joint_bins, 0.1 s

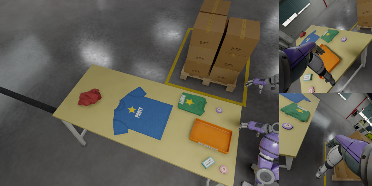R joints 65 58 -32 115 47 -80 38, 530 -276 149, 0 0 -100, 100 0 0, 96, tips 15 -12 123, 21 106 124, 4 106 125, -13 107 122. L joints 68 45 -27 144 47 -115 57, 413 172 214, 0 0 -100, -100 0 0, 96, tips 15 12 123, 21 -106 124, 4 -106 125, -13 -107 122. Torso joints 421. Base. Camera 589 1049 1432, 42 -42 -80, -75 -66 -5

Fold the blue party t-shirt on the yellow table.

128 128 128 128 128 128 128 255 128 128 128 128 128 128 128 128 128 128 128 128 128 128 128 128 128 128 128 255 128 128 128 128 128 128 128 128 128 128 128 128 128 127 123 130
